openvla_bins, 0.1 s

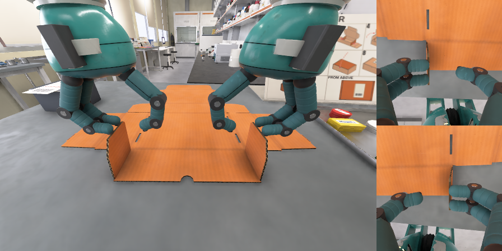R 95 10 202, -8 81 58, 100 7 4, 35, tips 0 -32 129, 12 21 125, -12 21 125. L -99 8 204, 7 82 57, 100 -5 -5, 36, tips 0 32 130, 12 -21 126, -12 -21 126. Base. Head 0 34. Camera 193, 0 -83 -56

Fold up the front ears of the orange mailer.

120 132 131 128 115 146 77 128 128 128 128 129 129 128 129 129 136 132 130 129 140 112 79 128 128 128 128 127 129 128 127 129 128 128 128 128 128
